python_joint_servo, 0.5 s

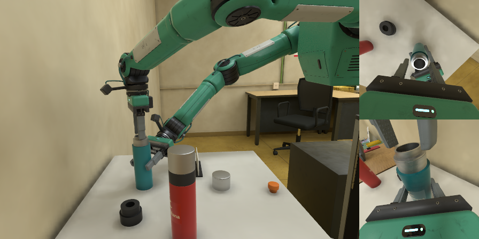R joints 68 -9 -120 41 -131 -19 -140, 707 250 84, 35 87 -34, 93 -37 -1, 57. L joints 92 33 -110 74 96 -71 72, 705 246 190, 1 0 -100, 53 -85 0, 56. Torso joints 753. Camera 439 885 388, 20 -95 -23, -98 -20 -4
right.servo_j([1.194, -0.154, -2.101, 0.714, -2.278, -0.328, -2.449])
right.gripper.move(0.057)
left.servo_j([1.598, 0.582, -1.923, 1.299, 1.674, -1.246, 1.259])
left.gripper.move(0.056)
torso.move(0.753)

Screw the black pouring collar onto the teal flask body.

right.servo_j([1.195, -0.156, -2.104, 0.711, -2.278, -0.329, -2.445])
right.gripper.move(0.040)
left.servo_j([1.615, 0.734, -1.949, 1.318, 1.683, -1.238, 1.682])
left.gripper.move(0.085)
